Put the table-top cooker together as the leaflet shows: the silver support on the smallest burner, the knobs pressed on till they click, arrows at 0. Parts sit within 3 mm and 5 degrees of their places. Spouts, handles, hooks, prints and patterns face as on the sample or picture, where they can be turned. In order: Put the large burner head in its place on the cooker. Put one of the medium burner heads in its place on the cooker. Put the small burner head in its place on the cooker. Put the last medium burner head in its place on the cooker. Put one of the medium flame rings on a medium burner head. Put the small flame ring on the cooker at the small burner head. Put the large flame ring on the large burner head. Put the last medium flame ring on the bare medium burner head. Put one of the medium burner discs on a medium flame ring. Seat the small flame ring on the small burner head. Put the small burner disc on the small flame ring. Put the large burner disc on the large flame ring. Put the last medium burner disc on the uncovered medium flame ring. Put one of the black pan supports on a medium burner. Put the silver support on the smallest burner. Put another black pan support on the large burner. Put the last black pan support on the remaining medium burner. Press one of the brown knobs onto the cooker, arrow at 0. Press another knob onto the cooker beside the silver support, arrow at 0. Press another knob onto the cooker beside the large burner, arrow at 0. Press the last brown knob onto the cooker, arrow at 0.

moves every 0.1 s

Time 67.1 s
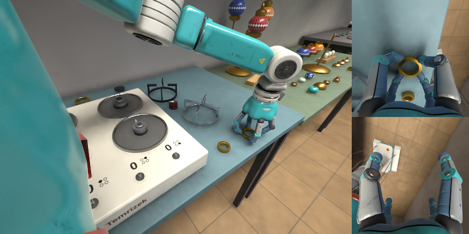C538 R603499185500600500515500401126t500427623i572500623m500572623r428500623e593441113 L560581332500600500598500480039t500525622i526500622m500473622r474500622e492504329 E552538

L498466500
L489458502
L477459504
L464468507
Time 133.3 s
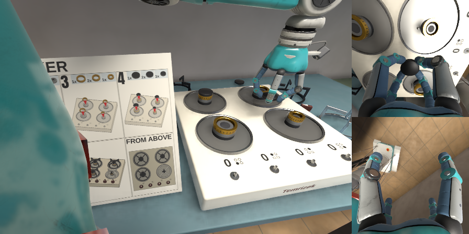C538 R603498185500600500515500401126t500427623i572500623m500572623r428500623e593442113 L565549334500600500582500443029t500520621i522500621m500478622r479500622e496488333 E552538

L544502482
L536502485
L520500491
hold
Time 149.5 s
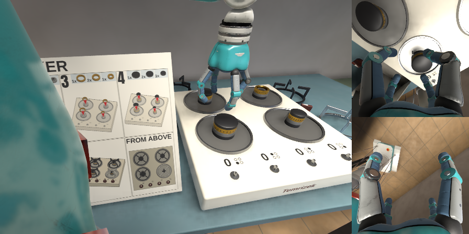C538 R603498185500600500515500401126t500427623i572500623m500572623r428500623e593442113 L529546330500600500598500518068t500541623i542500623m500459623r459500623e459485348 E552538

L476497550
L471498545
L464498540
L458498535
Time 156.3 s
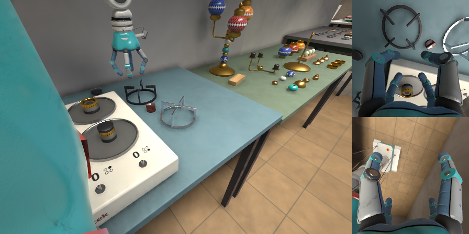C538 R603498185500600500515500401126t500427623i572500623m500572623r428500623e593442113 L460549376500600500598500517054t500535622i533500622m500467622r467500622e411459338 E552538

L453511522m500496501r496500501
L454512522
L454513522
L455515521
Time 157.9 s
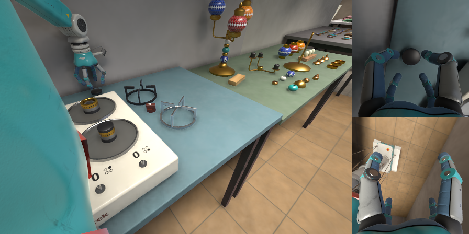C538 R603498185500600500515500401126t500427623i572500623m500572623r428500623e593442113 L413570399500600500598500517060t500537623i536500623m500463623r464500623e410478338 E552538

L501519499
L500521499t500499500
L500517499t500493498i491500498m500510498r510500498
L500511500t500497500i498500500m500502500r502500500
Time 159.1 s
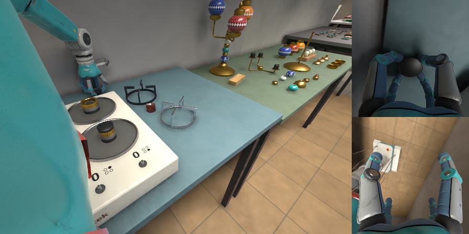C538 R603498185500600500515500401126t500427623i572500623m500572623r428500623e593442113 L413580399500600500598500517040t500527622i527500621m500474622r474500622e413487338 E552538

hold
L500482500t500469481
L501466497
L505459486
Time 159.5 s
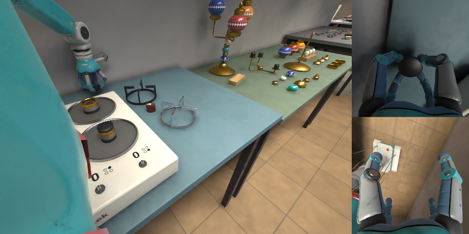C538 R603498185500600500515500401126t500427623i572500623m500572623r428500623e593442113 L413573398500600500598500517040t500527622i527500621m500474622r474500622e410479338 E552538

L511461473
L515465464
L517471458
L519475456
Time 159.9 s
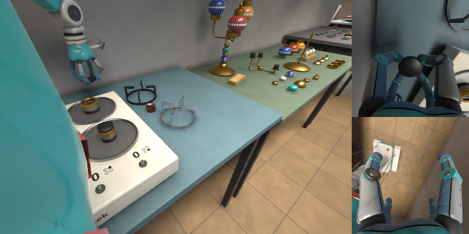C538 R603498185500600500515500401126t500427623i572500623m500572623r428500623e593442113 L419559384500600501598500518040t500527621i527500621m500474622r474500622e405455333 E552538

L520478455
L520483453
L520488452
L521492452
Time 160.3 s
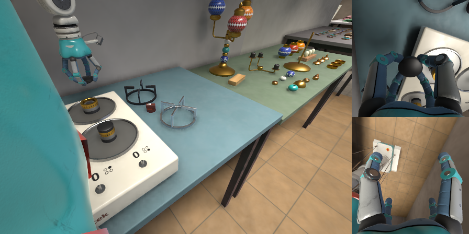C538 R603498185500600500515500401126t500427623i572500623m500572623r428500623e593442113 L428551364500600501598500517040t500527621i527500621m500474622r474500622e406439328 E552538

L520496452e502485493
L518499457
L516500465
L509500479
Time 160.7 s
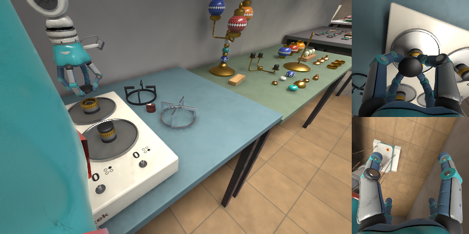C538 R603498185500600500515500401126t500427623i572500623m500572623r428500623e593442113 L436551345500600500599500517040t500527621i527500621m500474622r474500622e407434326 E552538

hold
hold
hold
hold
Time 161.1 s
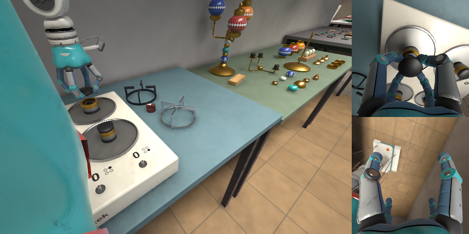C538 R603498185500600500515500401126t500427623i572500623m500572623r428500623e593442113 L437551343500600500599500517040t500527621i527500621m500474622r474500622e407434326 E552538

L500505499
L500511498
L499511499
L499508500
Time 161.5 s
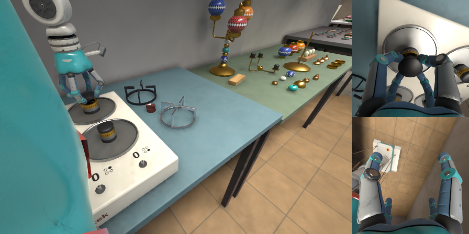C538 R603498185500600500515500401126t500427623i572500623m500572623r428500623e593442113 L437555343500600500599500517040t500527621i527500621m500474622r474500622e406438327 E552538

L500506500
L500505499
L500504500
L499503500
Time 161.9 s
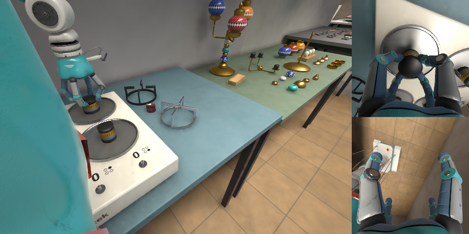C538 R603498185500600500515500401126t500427623i572500623m500572623r428500623e593442113 L437558343500600500598500517040t500527621i527500621m500474622r474500622e406441329 E552538

hold
L500500499
L500500500
hold
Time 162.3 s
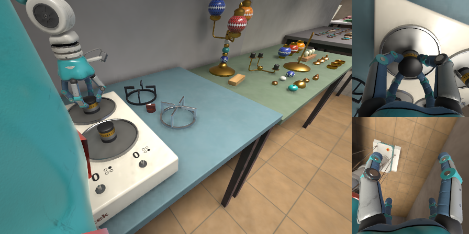C538 R603498185500600500515500401126t500427623i572500623m500572623r428500623e593442113 L437558343500600500598500517039t500527621i527500621m500474622r474500622e406441329 E552538

Lt500476488i466500480m500535479r535500479
Lt500491497i487500495m500514495r514500495
Lt500501500i501500500m500499500r499500500
hold
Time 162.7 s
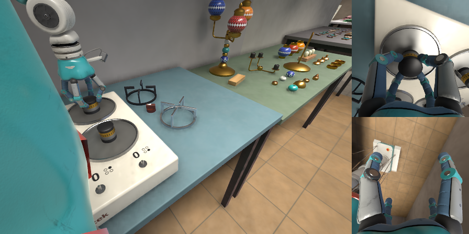C538 R603498185500600500515500401126t500427623i572500623m500572623r428500623e593442113 L437558343500600500598500517042t500528622i528500622m500473622r472500622e406441329 E552538

Li499500500
hold
Lm500502500r502500500
Lt500499500i499500500m500501500r501500500
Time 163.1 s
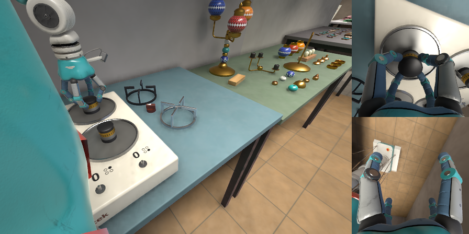C538 R603498185500600500515500401126t500427623i572500623m500572623r428500623e593442113 L437558343500600500598500517044t500529622i529500622m500471622r471500622e406441329 E552538

Lt500511503i510500503m500490503r490500503
Lt500538502i538500502m500462502r462500502
Lt500559491i559500491m500441491r441500491
Lt500561475i561500477m500438477r439500477
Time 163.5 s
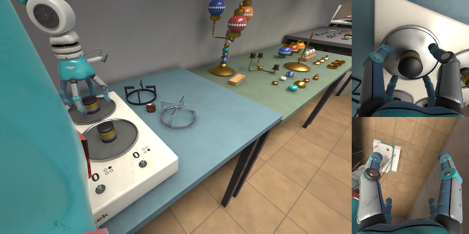C538 R603498185500600500515500401126t500427623i572500623m500572623r428500623e593442113 L437559343500600500598500517113t500565625i562500625m500439626r438500626e406441329 E552538

Lt500539475i543500473m500456473r456500473
Lt500518482
Lt500506493
hold
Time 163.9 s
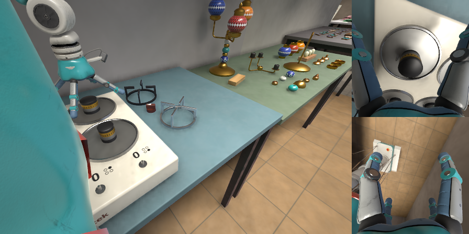C538 R603498185500600500515500401126t500427623i572500623m500572623r428500623e593442113 L437559343500600500598500517126t500603602i601500603m500396601r396500601e406441329 E552538

L500496500
L500485500
L502473502t500498503i501500500m500504504r504500504
L509473514t500489510i492500507m500512511r512500511
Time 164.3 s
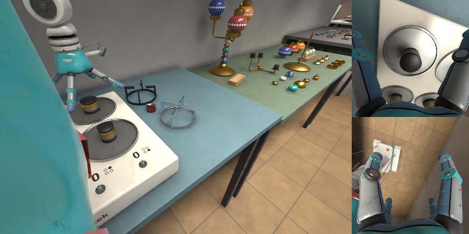C538 R603498185500600500515500401126t500427623i572500623m500572623r428500623e593442113 L437553344500600500598500517126t500604600i602500603m500397601r397500601e407436326 E552538

L517480529500501500500t500489509i490500508m500511509r511500509
L522490538500502500500t500493504i487500509m500505503r505500503
L524498540500502500500t500502496i488500508m500500498r500500498
L524502540500502500500t500501497i488500508
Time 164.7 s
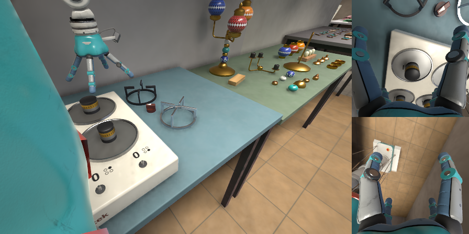C538 R603498185500600500515500401126t500427623i572500623m500572623r428500623e593442113 L446548358500600500599500515126t500592611i588500613m500409613r409500613e406441329 E552538

L524504540500502500500t500494504i495500504m500501499r501500499
L524506541500502500500t500489508i495500503m500508505r508500505
L524509540500502500500t500495504i499500501m500505504r505500504
L523513538501502500500t500492504i483500507m500513507r513500507
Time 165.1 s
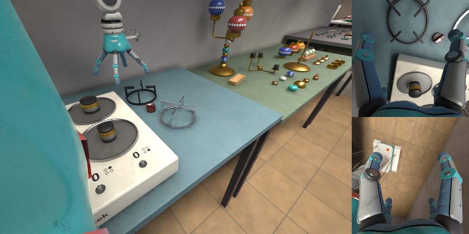C538 R603498185500600500515500401126t500427623i572500623m500572623r428500623e593442113 L457551376500600499599500512126t500584616i582500618m500413615r413500615e408461337 E552538

L521517536501503500500t500497502i499500501m500505503r505500503
L517520529t500491504i487500505m500515507r515500507
L512520520501501500500t500477508i468500506m500536509r536500509
L506512510501501500500t500497502i499500501m500505503r505500503
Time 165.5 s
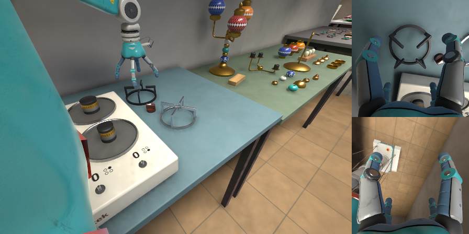C538 R603498185500600500515500401126t500427623i572500623m500572623r428500623e593442113 L465559389500600499600500509126t500573621i566500624m500431623r431500623e417478342 E552538

L501503503t500508498i515500495m500489496r489500496
Lt500513495
hold
hold
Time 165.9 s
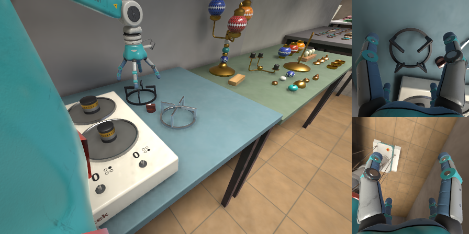C538 R603498185500600500515500401126t500427623i572500623m500572623r428500623e593442113 L465560390500600500600500509126t500580619i579500620m500422620r422500620e418479342 E552538

hold
hold
L499498500i500500499
hold
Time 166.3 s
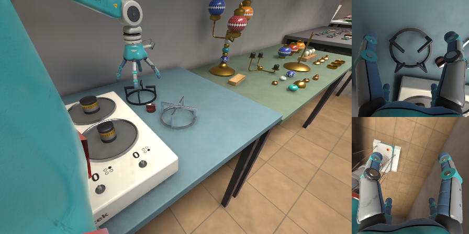C538 R603498185500600500515500401126t500427623i572500623m500572623r428500623e593442113 L465560390500600500600500509126t500581618i580500619m500420619r420500619e418479342 E552538

L499499500
hold
hold
L500506499
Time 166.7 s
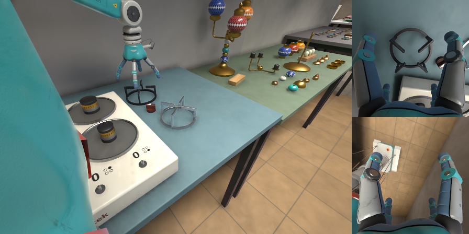C538 R603498185500600500515500401126t500427623i572500623m500572623r428500623e593442113 L465560390500600500600500509126t500581618i580500619m500420619r420500619e418479342 E552538

L500513498
L500518498
L500519499
L500515500
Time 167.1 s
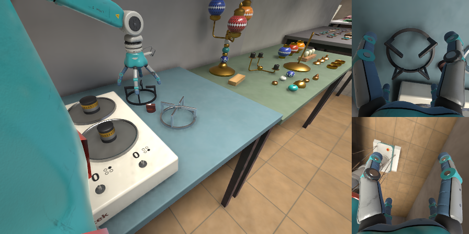C538 R603498185500600500515500401126t500427623i572500623m500572623r428500623e593442113 L465568390500600500600500509126t500581618i580500619m500420619r420500619e420483342 E552538

L500510500
L500505500
hold
hold
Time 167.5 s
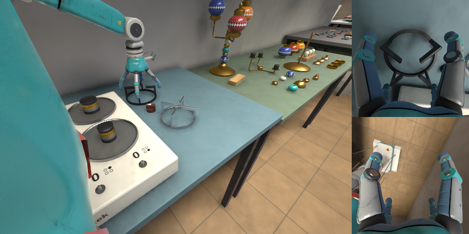C538 R603498185500600500515500401126t500427623i572500623m500572623r428500623e593442113 L465571390500600500600500509126t500581618i580500619m500420619r420500619e421486342 E552538

Lt500495503i497500502m500504503r504500503
Lt500488505i489500505m500512504r512500504
Lt500488504i489500504m500513504r513500504
Lt500491502i490500503m500511502r511500502
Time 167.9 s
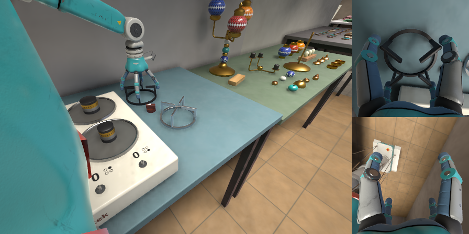C538 R603498185500600500515500401126t500427623i572500623m500572623r428500623e593442113 L465571390500600500600500509126t500571623i572500622m500429623r429500622e421486342 E552538

Lt500500499i493500501m500501501r501500501
Lt500500501i487500504m500514504r514500504
Lt500483505i463500504m500539504r540500504
Lt500465505i441500497m500561495r563500495
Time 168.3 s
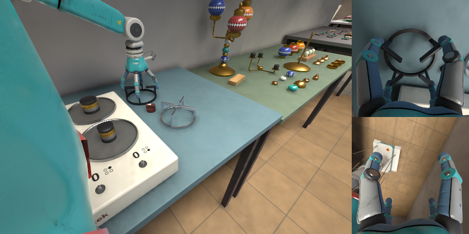C538 R603498185500600500515500401126t500427623i572500623m500572623r428500623e593442113 L465571390500600500600500509126t500571623i569500623m500432624r431500623e421486342 E552538

Lt500460503i435500492m500565491r567500491
Lm500564490
Lt500461502
hold
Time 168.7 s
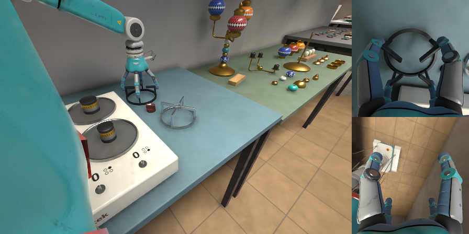C538 R603498185500600500515500401126t500427623i572500623m500572623r428500623e593442113 L465571390500600500600500509123t500569623i568500623m500433624r432500623e421486342 E552538

Lr566501490
L499496499
L499482500
L500465500500501500500t500462502i437501492m499564491r565501491
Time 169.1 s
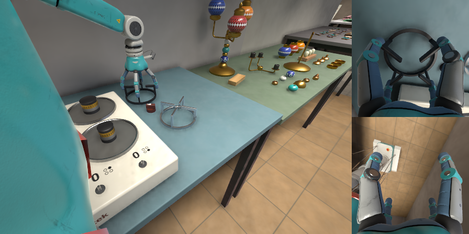C538 R603498185500600500515500401126t500427623i572500623m500572623r428500623e593442113 L465568390500600500600500509123t500569623i568500623m500433624r432500623e420484342 E552538

L498452495500502500500t500463502i437501492m499563491r564501491
L494448489500504500500t500463503i438501493m499562492r564501492
L486454478500504500500t500464503i438501493m499562492r563501492
L480464468500504500500i439502494m499561493r562501493
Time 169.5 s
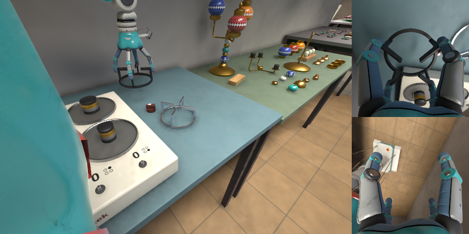C538 R603498185500600500515500401126t500427623i572500623m500572623r428500623e593442113 L462548385500600500600500504123t500570623i568500623m500433624r432500623e412467340 E552538

L475474460500505500500t500465503i440502494m499560493r562502493
L473481456499505500500i440502494m499560493r562502493
L472487454499504500500i440502494m499560493r561502493
L472491455500504500500i441502494m499559493r561502493
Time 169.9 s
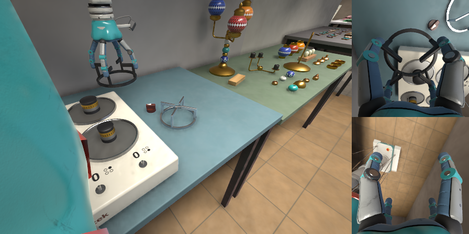C538 R603498185500600500515500401126t500427623i572500623m500572623r428500623e593442113 L451540366500600500600500497123t500570623i568500623m500433624r432500623e407442330 E552538

L472494454500504500500i441502495m499559494r561502494e503458476
L473498455499504500500i441502495m499559494r561502494e503468479
L477506462499504500500i441502495m499559494r561502494
L482511471500504500500i441503495m498559494r561503494
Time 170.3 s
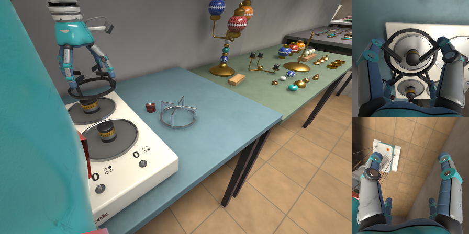C538 R603498185500600500515500401126t500427623i572500623m500572623r428500623e593442113 L439541347500600500600500490123t500570623i568500623m500433624r432500623e408427322 E552538

L490508484i441503495m498559494r561503494
Li441503495m498559494r561503494
L500498499499500500500i441503495m498559494r561503494
Li441503495m498559494r561503494
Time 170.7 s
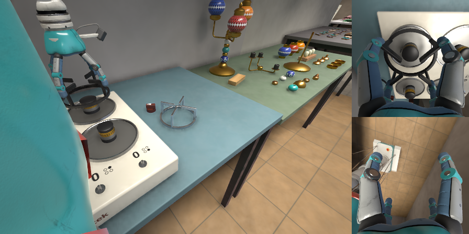C538 R603498185500600500515500401126t500427623i572500623m500572623r428500623e593442113 L437543343500600500599500488123t500570623i568500623m500433624r432500623e409427321 E552538

Li441503495m498559494r561503494
L500500500i441503495m498559494r561503494
L499508500i441503495m498559494r561503494
L498517500i441504495m498559494r561503494
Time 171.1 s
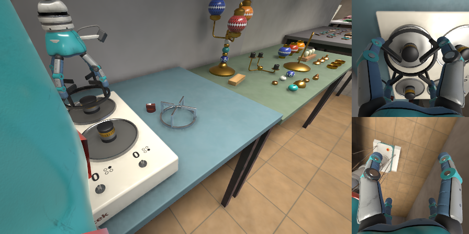C538 R603498185500600500515500401126t500427623i572500623m500572623r428500623e593442113 L437545343500600500599500488123t500570623i568500623m500433624r432500623e408428322 E552538

L499519500i441504495m498559494r561504494
L499517500501500500500i441504495m498559494r561504494
L499512500i441504495m498559494r561504494
L500508499i441504495m498558494r561504494
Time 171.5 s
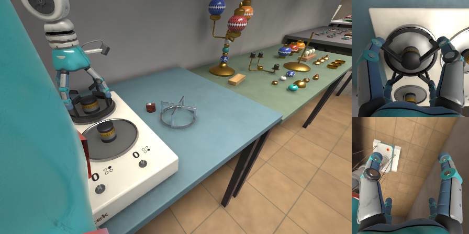C538 R603498185500600500515500401126t500427623i572500623m500572623r428500623e593442113 L436553343500600500599500488123t500570623i568500623m500433624r432500623e407436326 E552538

L500506500i441504495m498558494r561504494
L500505500i441504495m498558494r561504494
Li441504495m498558494r561504493
Li442504495m498558494r561504493
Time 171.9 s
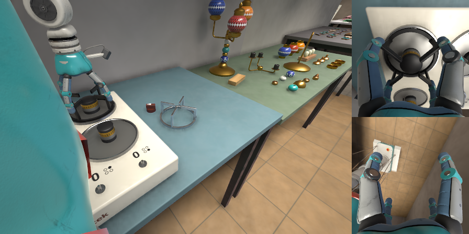C538 R603498185500600500515500401126t500427623i572500623m500572623r428500623e593442113 L436555343500600500599500488123t500570623i568500623m500433624r432500623e406438328 E552538

Li442504495m498558494r561504493
Li442504495m498558494r561504493
L499500499t500474504i455503501m498545500r547503500
Lt500491502i485501503m499515503r516501503
Lt500501500i501500500m500499500r499500500
Lt500502500i502500500m500498500r498500500
L500500500t500503501i502500501m500498501r498500501
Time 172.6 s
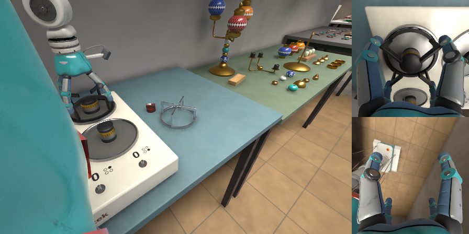C538 R603498185500600500515500401126t500427623i572500623m500572623r428500623e593442113 L436556343500600500599500488126t500573622i571500623m500429623r428500622e406438328 E552538

Lt500503500i503500500m500497500r498500500
Lt500502499i503500499m500497499r497500499
Lm500497499
L499497500t500502498i504500498m500496498r496500498
L500484500t500503498i504500498m500496498
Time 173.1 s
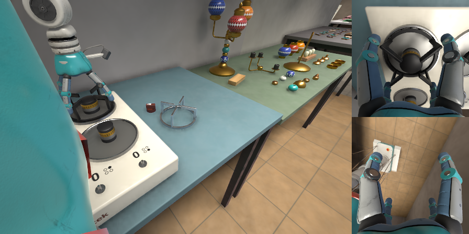C538 R603498185500600500515500401126t500427623i572500623m500572623r428500623e593442113 L436555343500600500599500488126t500576621i576500621m500424622r424500621e406438327 E552538

L503471500t500502499
L518471503500501500500t500503498i504500498m500496498r496500498
L534479505500503500500m500497498r497500498
L544489507499503500500
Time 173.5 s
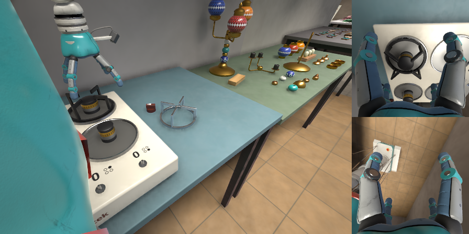C538 R603498185500600500515500401126t500427623i572500623m500572623r428500623e593442113 L447544345500600500599500486126t500580619i580500619m500420619r421500619e408432325 E552538

L547497508499503500500
L548501508500504500500
L549504507501504500500
L548507508500503500500
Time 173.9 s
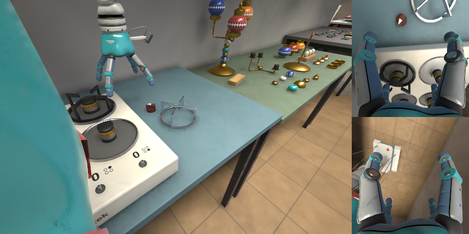C538 R603498185500600500515500401126t500427623i572500623m500572623r428500623e593442113 L468546348500600500598500480126t500580619i580500619m500420619r420500619e407452334 E552538

L547510508500503500500
L547513507500503500500
L546516506500504500500
L544518506501504500500
